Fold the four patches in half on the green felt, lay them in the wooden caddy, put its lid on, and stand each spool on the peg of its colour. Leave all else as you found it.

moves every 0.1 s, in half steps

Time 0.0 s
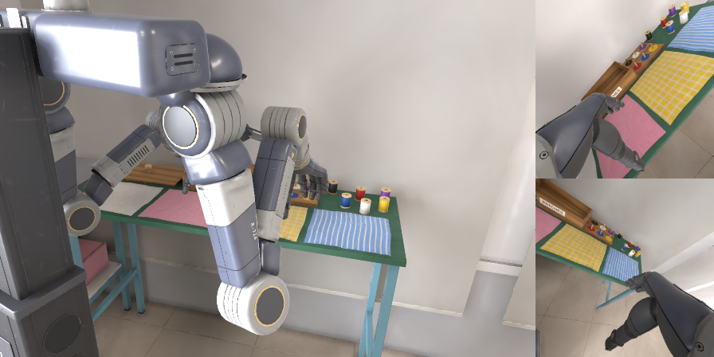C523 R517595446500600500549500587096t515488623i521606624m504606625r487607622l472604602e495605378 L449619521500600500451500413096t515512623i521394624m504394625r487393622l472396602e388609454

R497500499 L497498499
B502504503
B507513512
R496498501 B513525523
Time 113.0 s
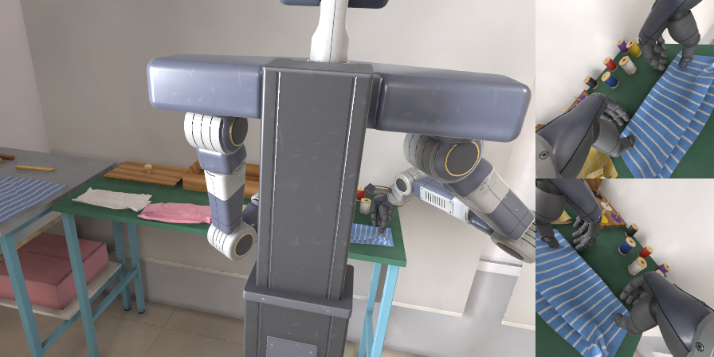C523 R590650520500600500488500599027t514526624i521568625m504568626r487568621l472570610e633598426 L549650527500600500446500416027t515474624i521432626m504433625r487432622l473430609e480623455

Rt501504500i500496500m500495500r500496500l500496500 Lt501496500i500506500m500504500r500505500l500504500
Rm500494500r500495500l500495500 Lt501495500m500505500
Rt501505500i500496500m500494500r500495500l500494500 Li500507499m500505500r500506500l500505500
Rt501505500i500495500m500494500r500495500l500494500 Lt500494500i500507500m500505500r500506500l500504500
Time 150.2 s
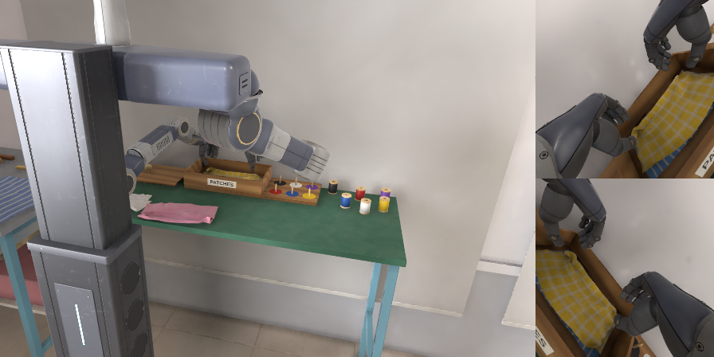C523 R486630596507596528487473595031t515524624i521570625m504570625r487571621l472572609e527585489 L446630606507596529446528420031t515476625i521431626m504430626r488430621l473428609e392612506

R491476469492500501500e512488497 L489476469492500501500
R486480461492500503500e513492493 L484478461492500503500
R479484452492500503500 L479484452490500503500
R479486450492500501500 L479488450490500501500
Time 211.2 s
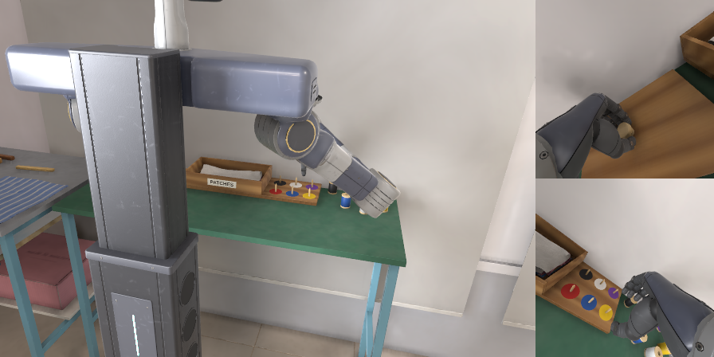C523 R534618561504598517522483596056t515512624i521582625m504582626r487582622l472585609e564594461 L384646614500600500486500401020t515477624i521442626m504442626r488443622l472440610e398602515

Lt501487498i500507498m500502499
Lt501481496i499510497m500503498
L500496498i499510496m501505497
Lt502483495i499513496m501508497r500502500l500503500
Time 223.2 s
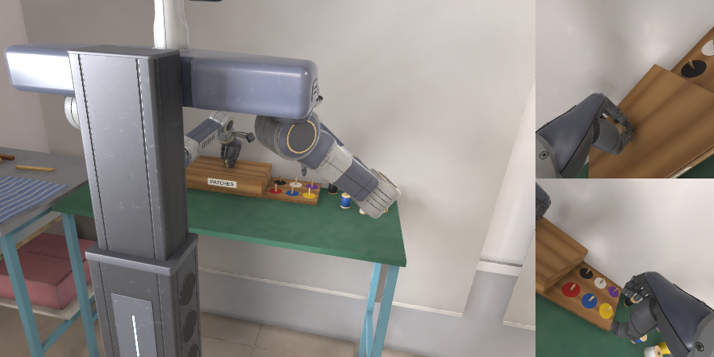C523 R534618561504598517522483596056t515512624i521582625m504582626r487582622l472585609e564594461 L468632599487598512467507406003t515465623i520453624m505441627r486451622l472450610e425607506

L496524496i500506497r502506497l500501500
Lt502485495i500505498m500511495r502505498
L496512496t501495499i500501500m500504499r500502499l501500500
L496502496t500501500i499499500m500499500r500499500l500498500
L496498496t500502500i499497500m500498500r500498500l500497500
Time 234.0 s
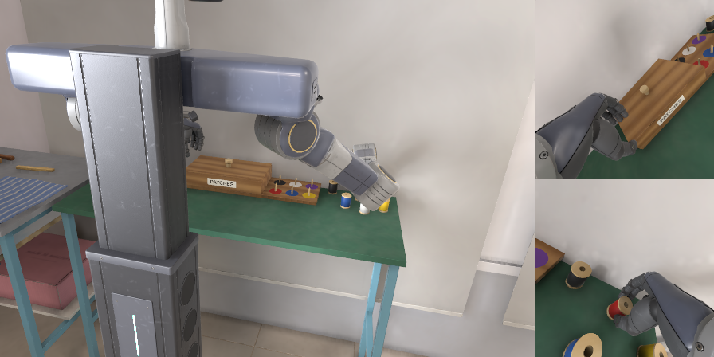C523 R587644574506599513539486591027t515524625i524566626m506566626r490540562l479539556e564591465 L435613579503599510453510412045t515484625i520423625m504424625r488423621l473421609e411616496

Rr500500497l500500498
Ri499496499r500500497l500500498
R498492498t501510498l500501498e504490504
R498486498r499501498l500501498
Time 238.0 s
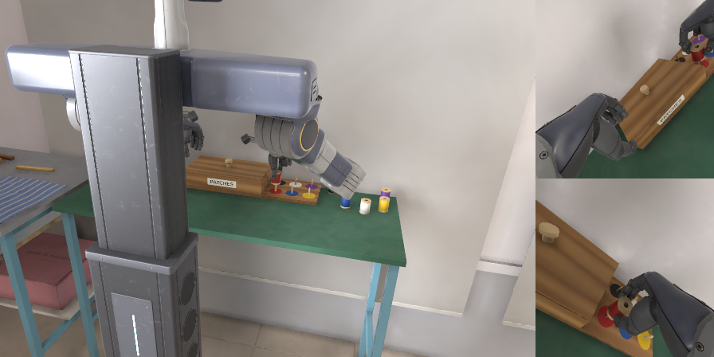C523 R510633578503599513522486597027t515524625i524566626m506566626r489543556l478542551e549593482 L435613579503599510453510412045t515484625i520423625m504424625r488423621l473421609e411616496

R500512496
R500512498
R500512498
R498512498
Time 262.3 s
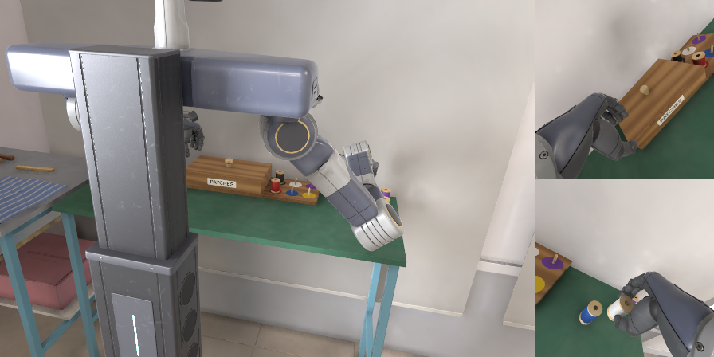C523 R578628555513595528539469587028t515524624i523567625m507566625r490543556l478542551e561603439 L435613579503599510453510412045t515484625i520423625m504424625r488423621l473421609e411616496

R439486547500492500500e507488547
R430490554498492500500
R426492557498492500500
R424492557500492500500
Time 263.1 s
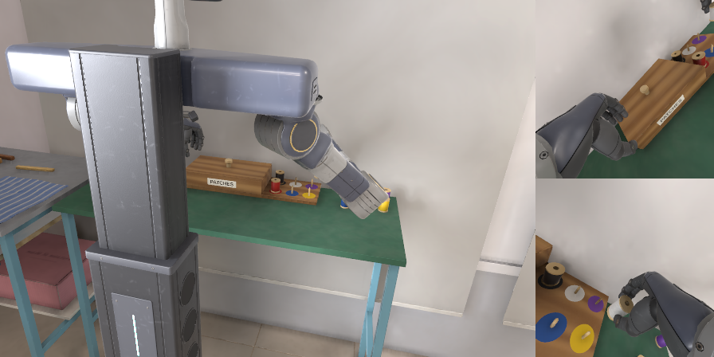C523 R547626580509596527529472592028t515524624i523567625m507566625r490543556l478542551e559597465 L435613579503599510453510412045t515484625i520423625m504424625r488423621l473421609e411616496

R431500552500492502500
R437500547500492502500
R448502540500492500500
R459504529498494500500
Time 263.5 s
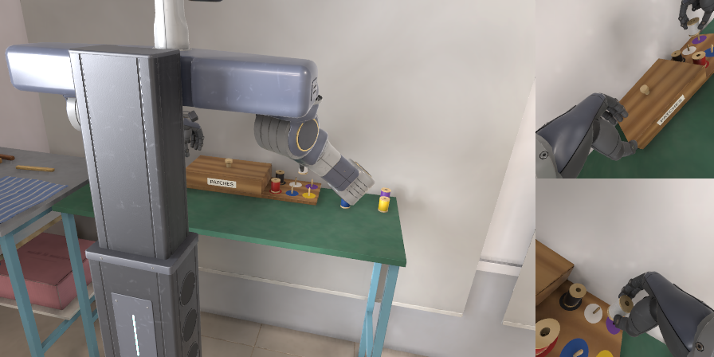C523 R534627590507596526523473593028t515524624i523567625m507566625r490543556l478542551e553594477 L435613579503599510453510412045t515484625i520423625m504424625r488423621l473421609e411616496

R472504519500496500500
R481506512
R487510508
R491514505e495494511
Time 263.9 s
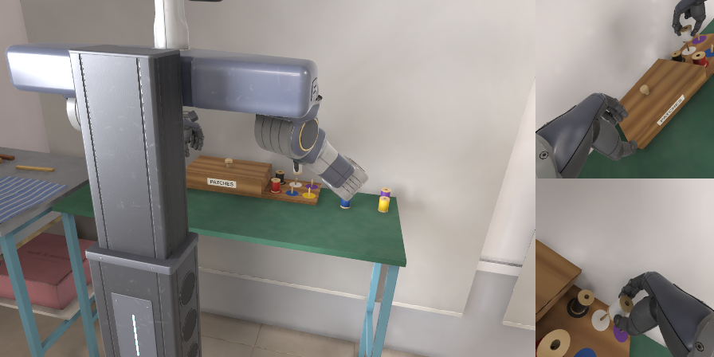C523 R530629593506596526522473594028t515524624i523567625m507566625r490543556l478542551e550593481 L435613579503599510453510412045t515484625i520423625m504424625r488423621l473421609e411616496

R492514503e497494508
R496512500e494500505
R498510498e494502503
Re496502502
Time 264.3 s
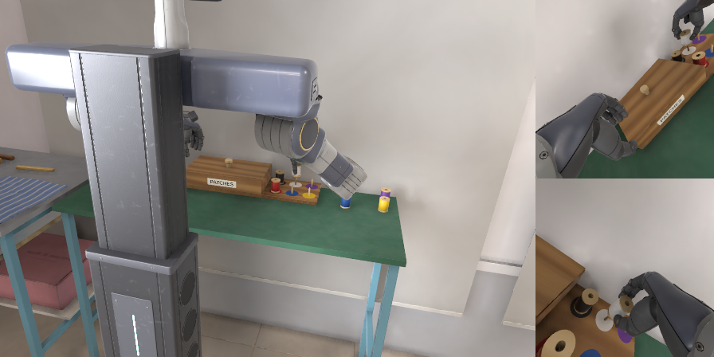C523 R529632594506596526522473594028t515524624i523567625m507566625r490543556l478542551e550593482 L435613579503599510453510412045t515484625i520423625m504424625r488423621l473421609e411616496

R500500498
hold
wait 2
R500500498
R500502498
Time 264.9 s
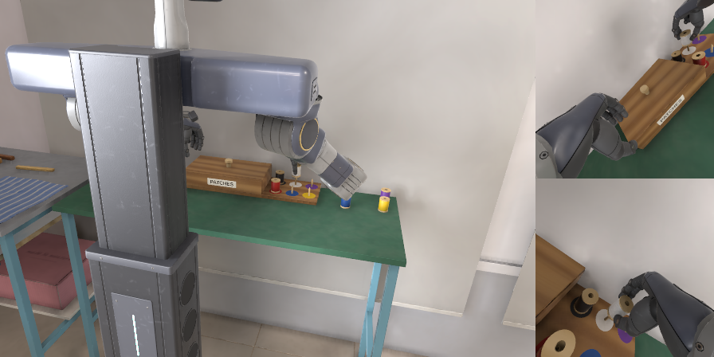C523 R529632594506596526522473594028t515524624i523567625m507566625r490543556l478542551e550593482 L435613579503599510453510412045t515484625i520423625m504424625r488423621l473421609e411616496

R500506498
R500508498
R500510498
R500512498
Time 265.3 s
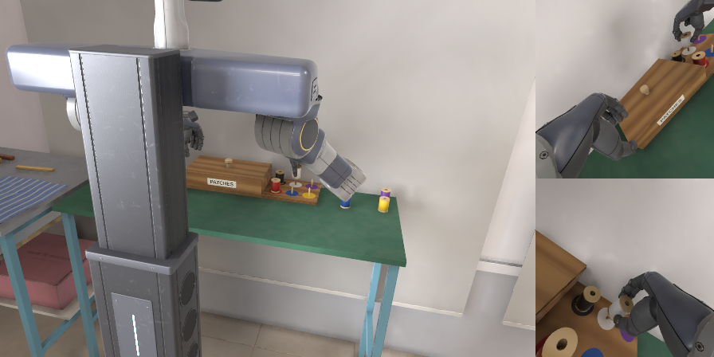C523 R530635594506596526522473594028t515524624i523567625m507566625r490543556l478542551e549594481 L435613579503599510453510412045t515484625i520423625m504424625r488423621l473421609e411616496

R500512498
R498514498
R498514498
R500516496
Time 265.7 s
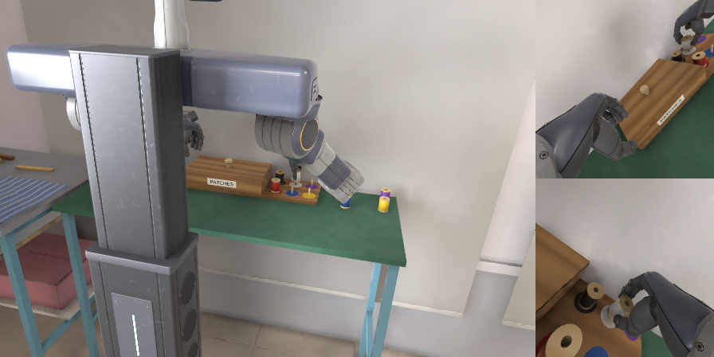C523 R529638594506596526522473594028t515524624i523567625m507566625r490543556l478542551e548595481 L435613579503599510453510412045t515484625i520423625m504424625r488423621l473421609e411616496

R500516496
R500516498
R500514498
R500508498
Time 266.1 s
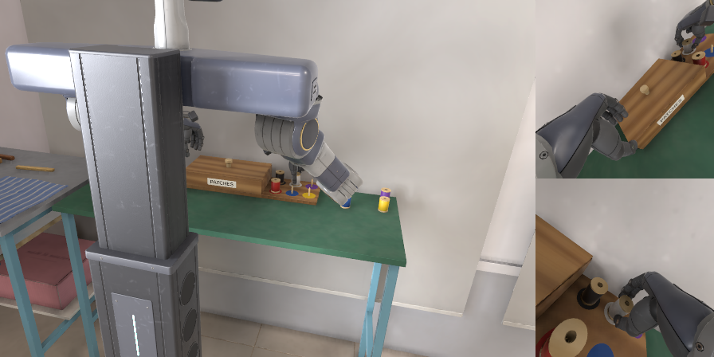C523 R529642594506596526522473594028t515524624i523567625m507566625r490543556l478542551e547596481 L435613579503599510453510412045t515484625i520423625m504424625r488423621l473421609e411616496

R500502498
hold
hold
Rt500506499i500497499m500498499
Rt500499500i500499500m500499500
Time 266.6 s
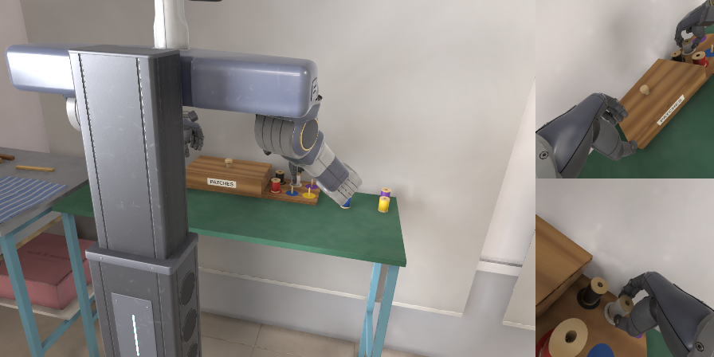C523 R530642594506596527522473594028t515524624i524567625m507567625r490543556l478542551e547596481 L435613579503599510453510412045t515484625i520423625m504424625r488423621l473421609e411616496

Rt500498500i500501500m500501500
Rt500497500i500503500m500502500
Rt500497500i500504500m500504500
hold
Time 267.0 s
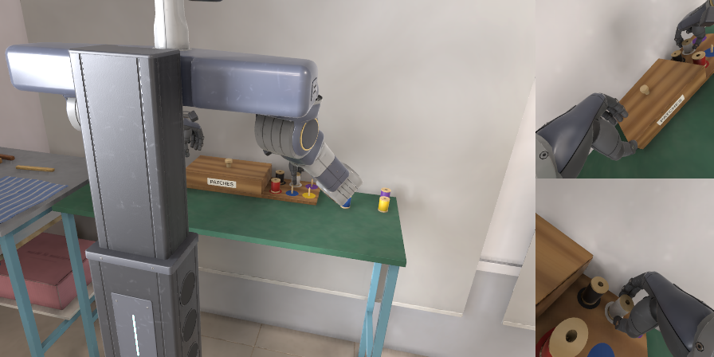C523 R530642594506596526522473594034t515521624i524570625m507569625r490543556l478542551e547597481 L435613579503599510453510412045t515484625i520423625m504424625r488423621l473421609e411616496

Rt500499500i500503500m500504500r500499502l500499502
Rr500499504l501498503
Rr501497505l501498506
Rr500499506
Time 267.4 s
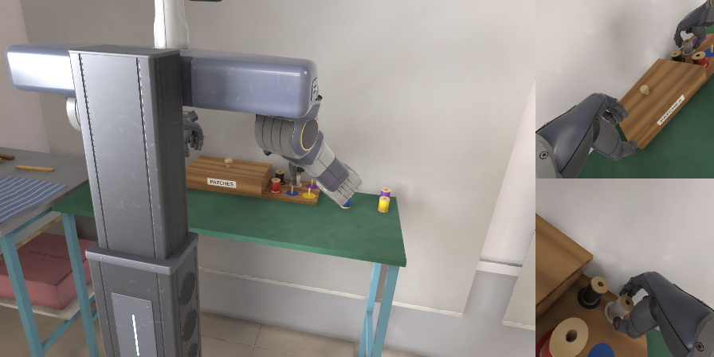C523 R530642594506596526522473594038t515520624i524573625m507573625r490541560l479540554e547597481 L435613579503599510453510412045t515484625i520423625m504424625r488423621l473421609e411616496

R500496498
Rm499501500r500500502l500500502
R500492498r500500501
R500486498
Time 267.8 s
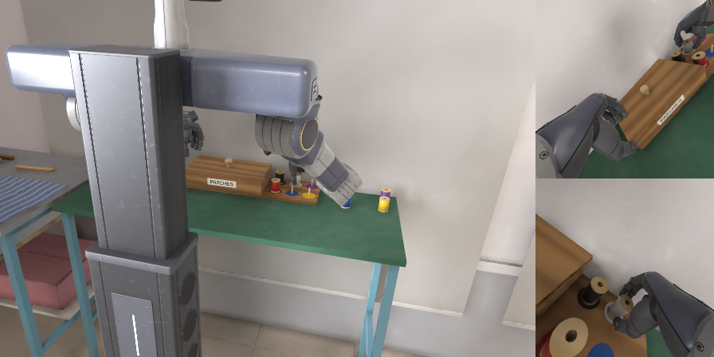C523 R529642594506596526522473594038t515520624i524573625m506573625r490540564l478539558e547596481 L435613579503599510453510412045t515484625i520423625m504424625r488423621l473421609e411616496

R500478498m500501500
R500466498502500500500
R504458496
R507454491504500500500e518488496
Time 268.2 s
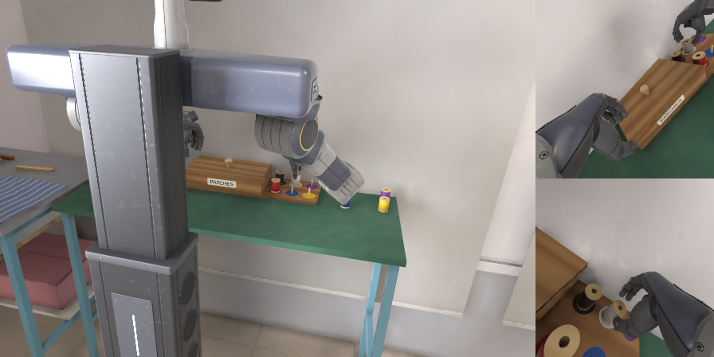C523 R530635594506596527522472593039t515520624i524573625m506574625r490540564l478539558e549595480 L435613579503599510453510412045t515484625i520423625m504424625r488423621l473421609e411616496

R509464489r500500501
Rl501500501
Rr500500501
Rr500500501
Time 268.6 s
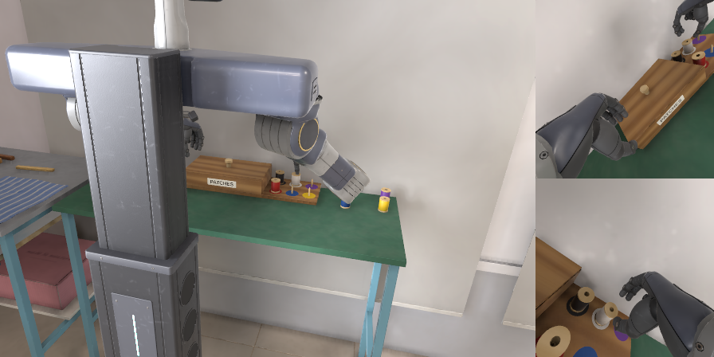C523 R531631592506596529522471593039t515520624i524573625m506574625r490540565l479539559e551594479 L435613579503599510453510412045t515484625i520423625m504424625r488423621l473421609e411616496

R498498498
R505496491t500496500i500505500m500504500
R518492482498502500500
R529492475496504500500
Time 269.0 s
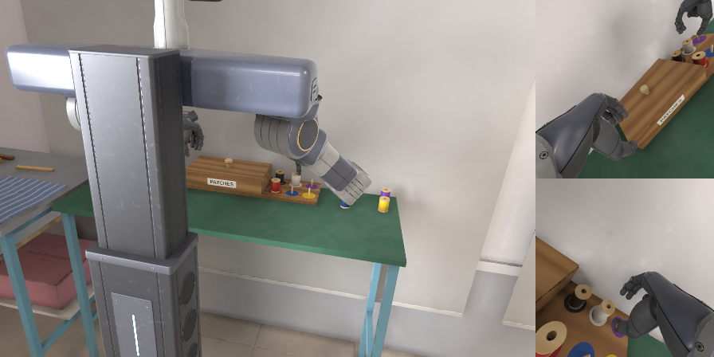C523 R534630590507596528523472593046t515517624i524578625m506577625r490540566l479539559e552595478 L435613579503599510453510412045t515484625i520423625m504424625r488423621l473421609e411616496

R535490468494504501500i500501500
R540492463494504501500
R546492461494506501500
R551494456494506503500e524500467
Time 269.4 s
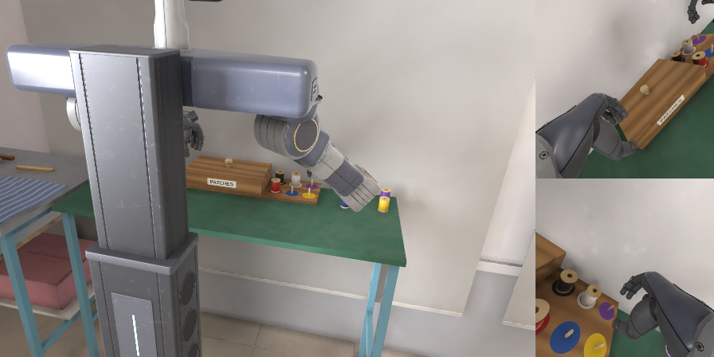C523 R543628582507597523527476593047t515516624i524578625m506578625r490540566l479539559e556596472 L435613579503599510453510412045t515484625i520423625m504424625r488423621l473421609e411616496

R555494452494506503500e526498463
R562498447492508503500e524500459
R570502442492510503500e521504453
R572506440492510501500e519506452
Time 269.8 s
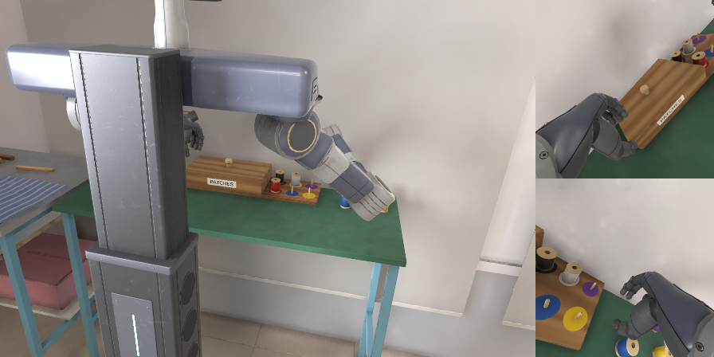C523 R558628570506598518534481592047t515516624i524578625m506578625r490540566l479539559e561596462 L435613579503599510453510412045t515484625i520423625m504424625r488423621l473421609e411616496

R568510440490510503500e515504456
R559516449492508503500e510504461
R546522461
R529530473498502500500
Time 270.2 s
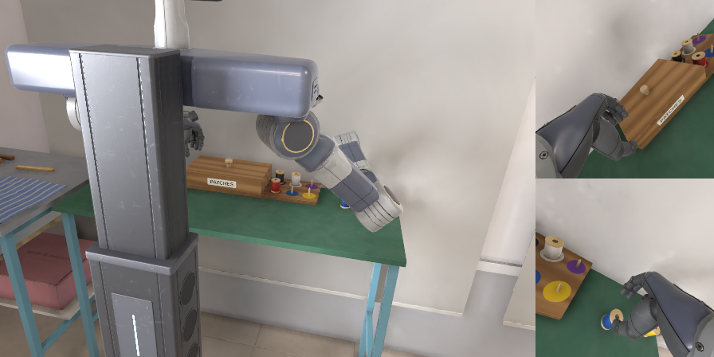C523 R570633560505599513538486591047t515516624i524578625m506578625r490540566l479539559e563598452 L435613579503599510453510412045t515484625i520423625m504424625r488423621l473421609e411616496

R516534482
R509532491
R504526496
R498522498500502500500
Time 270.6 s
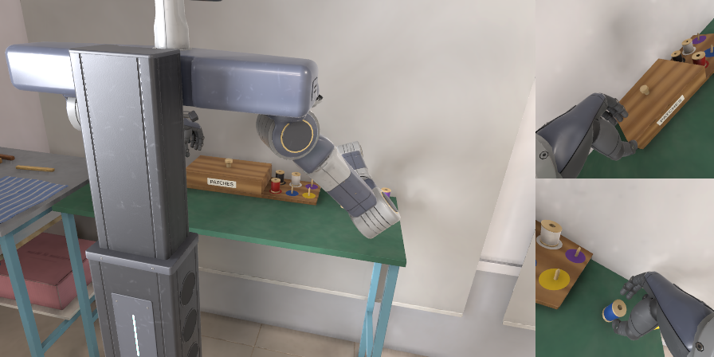C523 R572640558505599513539486591047t515516624i524578625m506578625r490540566l479539559e562601449 L435613579503599510453510412045t515484625i520423625m504424625r488423621l473421609e411616496

R498518498
R498516498
R498514498
R498510500
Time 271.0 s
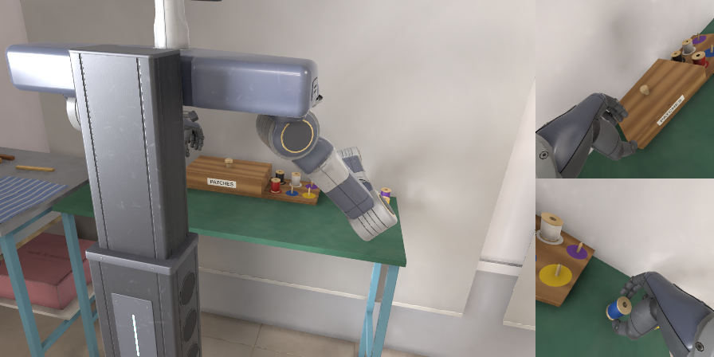C523 R571644558505599513539486591047t515516624i524578625m506578625r490540566l479539559e560602449 L435613579503599510453510412045t515484625i520423625m504424625r488423621l473421609e411616496

R498506498
R500504498
hold
hold
R498498498
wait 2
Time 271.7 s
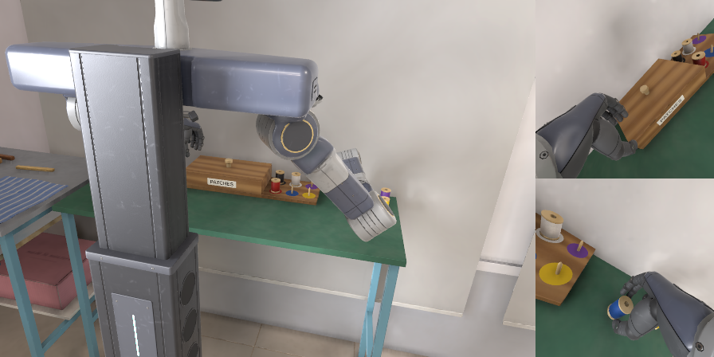C523 R571645558505599513539486591047t515516624i524578625m506578625r490540566l479539559e560603449 L435613579503599510453510412045t515484625i520423625m504424625r488423621l473421609e411616496

Rt500504500i500496500m500496500
Rt500505500i500495500m500495500
Ri500495500m500495500
Rt500504500i500495500m500495500
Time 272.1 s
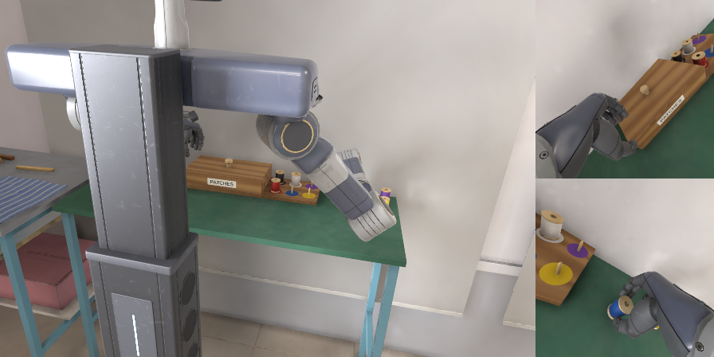C523 R571645558505599513539486591037t515520624i524573625m506573625r490540566l479539559e560603449 L435613579503599510453510412045t515484625i520423625m504424625r488423621l473421609e411616496

Rt500503500i500495500m500495500
Rt500503500i500495500m500495500
Rt500503500i500495500m500495500
Rt500504500i500495500m500495500
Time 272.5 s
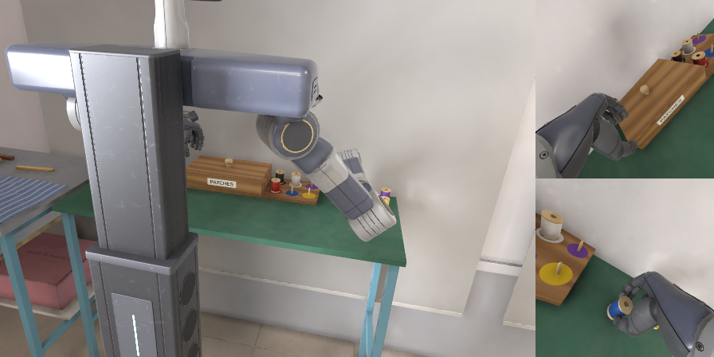C523 R571645558505599513539486591029t515523624i524567626m506567626r490540566l479539559e560603449 L435613579503599510453510412045t515484625i520423625m504424625r488423621l473421609e411616496

Rt500499500i500497500m501500500
Rt500504499m500498499
Rt501509498i499497499m500496498r500500498l500500498
Rt501511498r500500497
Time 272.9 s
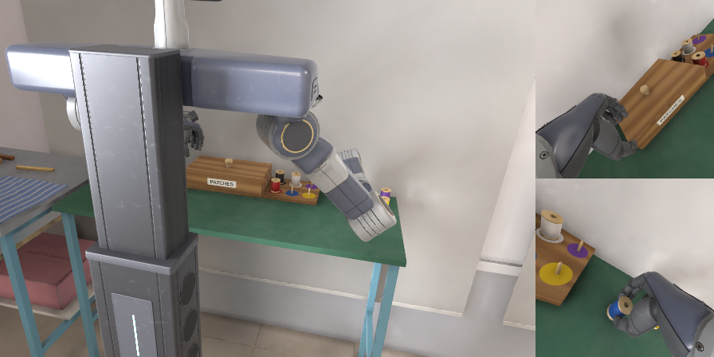C523 R571645558505599513539486591028t515523624i524566626m506566625r490540565l479539558e560603449 L435613579503599510453510412045t515484625i520423625m504424625r488423621l473421609e411616496

Rt501508499r500500497l501500497
Rt501508499i499496499r500500497
Rm500495499r500500497l501500498
Rr500500497l500500498
hold
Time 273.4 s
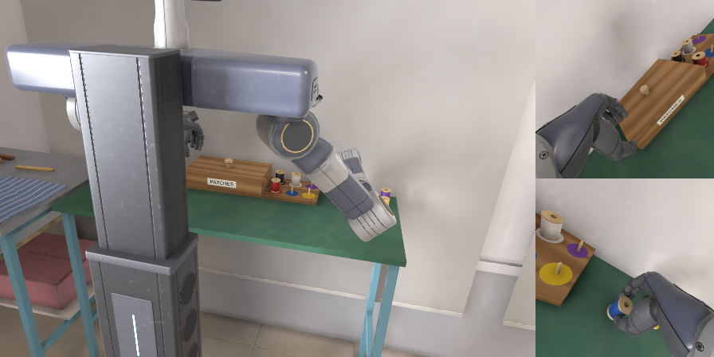C523 R571645558505599513539486591028t515524624i523566626m506566626r490540560l479540555e560603449 L435613579503599510453510412045t515484625i520423625m504424625r488423621l473421609e411616496

Rr500501497l500500498
R498492498
R498484498t500509498i500495499l500501498
R498478498t500510498r500501498e513488505
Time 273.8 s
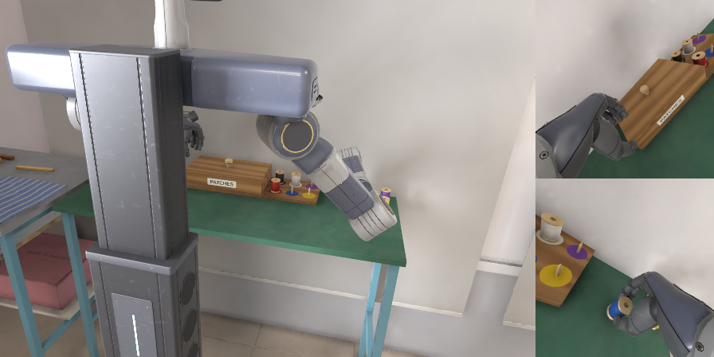C523 R571643558505599513539486591027t515524624i524566626m506566626r490541558l479540553e560602449 L435613579503599510453510412045t515484625i520423625m504424625r488423621l473421609e411616496

R498474498
R498472500r499501499l500501499
R494468501
R488460501500498500500r499502499l500501499
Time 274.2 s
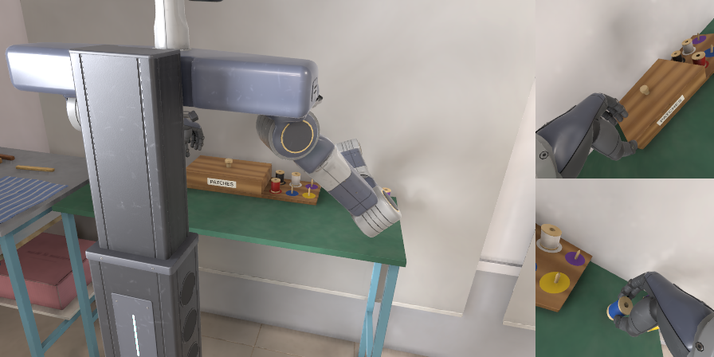C523 R571636559505599513539486591027t515524624i524565626m506566626r490542556l478541551e562600450 L435613579503599510453510412045t515484625i520423625m504424625r488423621l473421609e411616496

R484456504500496500500t501511498
R475460507500494500500m500495498
R465466510500494500500
R447474516500494500500
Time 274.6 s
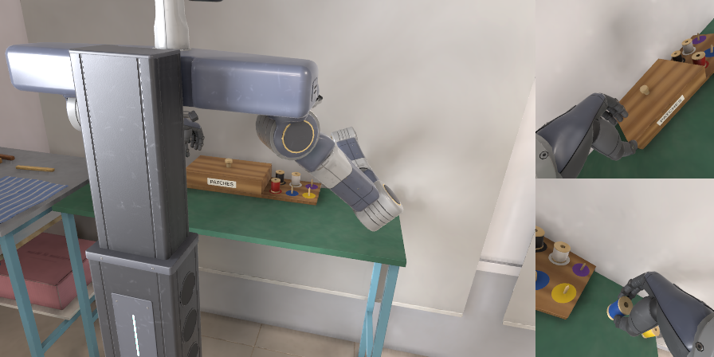C523 R564628561505599513535486593027t515524624i524566626m507566625r489543556l478542551e564598452 L435613579503599510453510412045t515484625i520423625m504424625r488423621l473421609e411616496

R430480522500492500500m499494498e496490535
R415486528500492500500t501511498e493490543
R409490528500492500500e485494548
R409496528500492500500t501512497i499495498e481496548
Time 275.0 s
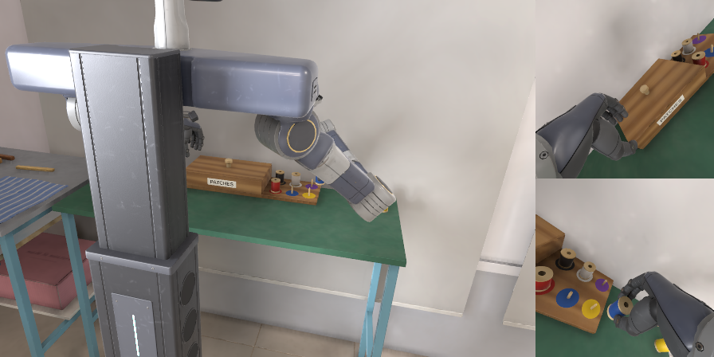C523 R546626567504599513529486595027t515524624i524566626m506566625r489543556l478542551e562596461 L435613579503599510453510412045t515484625i520423625m504424625r488423621l473421609e411616496

R413500528500492500500e479496549
R419504527500490500500e477496545
R430504522502492500500e478496539
R449506516502494500500
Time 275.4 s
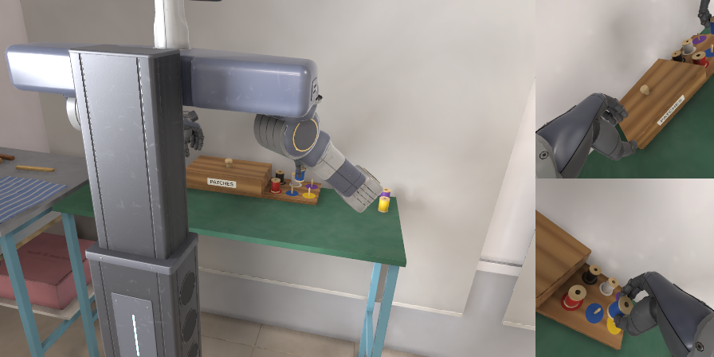C523 R529627573503599514524486596026t515524624i524566625m505566625r489543556l478542551e557595470 L435613579503599510453510412045t515484625i520423625m504424625r488423621l473421609e411616496

R467508510
R478510504
R484514502
R492514501
